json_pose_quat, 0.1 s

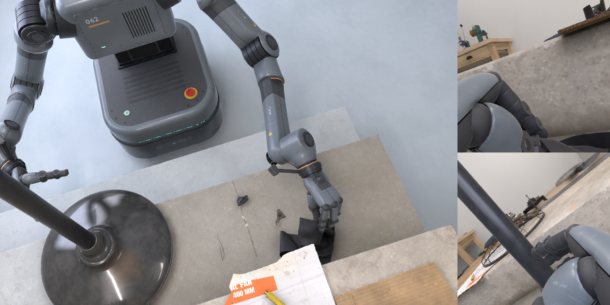R 542 -269 221, 35 92 -18, 94 -34 9, 96, tips 17 -13 122, 29 106 124, 6 107 125, -18 107 121. L 788 356 76, 60 -15 -79, -77 -39 -51, 0, tips 17 -39 124, 24 -51 125, 6 -47 124, -14 -43 56. Camera 1102 163 1302, -44 1 -90, 27 95 -12
{"right": {"position": [0.542, -0.269, 0.221], "rotation": [0.341, -0.612, -0.463, -0.543], "gripper": 0.096, "thumb": [0.017, -0.013, 0.122], "index": [0.029, 0.106, 0.124], "middle": [0.006, 0.107, 0.125], "ring": [-0.018, 0.107, 0.121]}, "left": {"position": [0.788, 0.356, 0.076], "rotation": [0.117, -0.776, 0.540, -0.304], "gripper": 0.000, "thumb": [0.017, -0.039, 0.124], "index": [0.024, -0.051, 0.125], "middle": [0.006, -0.047, 0.124], "ring": [-0.014, -0.043, 0.056]}}

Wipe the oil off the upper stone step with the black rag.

{"left": {"position": [0.779, 0.384, 0.052], "rotation": [0.123, -0.782, 0.533, -0.300], "thumb": [0.019, -0.056, 0.118], "index": [0.023, -0.041, 0.121], "middle": [0.006, -0.042, 0.121], "ring": [-0.013, -0.043, 0.056]}}
